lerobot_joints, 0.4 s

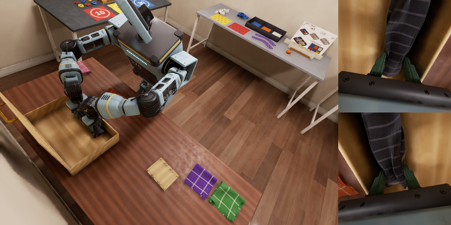R joints 104 21 -88 85 78 -86 -25, 536 -79 46, 0 0 -100, 100 -1 0, 40. L joints 122 16 -114 84 97 -67 -24, 538 67 49, 0 -1 -100, -100 -1 0, 40. Torso joints 402. Base. Camera 834 659 1005, -57 -29 -76, -63 75 19
{"right_j1.pos": 104.1, "right_j2.pos": 20.8, "right_j3.pos": -88.4, "right_j4.pos": 85.2, "right_j5.pos": 78.1, "right_j6.pos": -86.0, "right_j7.pos": -24.9, "right_grip.pos": 37, "left_j1.pos": 121.6, "left_j2.pos": 16.2, "left_j3.pos": -113.7, "left_j4.pos": 84.1, "left_j5.pos": 97.1, "left_j6.pos": -67.5, "left_j7.pos": -24.0, "left_grip.pos": 36, "t1.pos": 402.0, "forward.pos": 0.0, "left.pos": 0.0, "turn_left.pos": 0.0}

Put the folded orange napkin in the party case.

{"right_j1.pos": 104.8, "right_j2.pos": 21.0, "right_j3.pos": -87.9, "right_j4.pos": 85.7, "right_j5.pos": 78.6, "right_j6.pos": -86.9, "right_j7.pos": -24.7, "right_grip.pos": 37, "left_j1.pos": 122.3, "left_j2.pos": 16.5, "left_j3.pos": -113.2, "left_j4.pos": 84.6, "left_j5.pos": 97.5, "left_j6.pos": -68.2, "left_j7.pos": -24.0, "left_grip.pos": 36, "t1.pos": 402.0, "forward.pos": 0.0, "left.pos": 0.0, "turn_left.pos": 0.0}
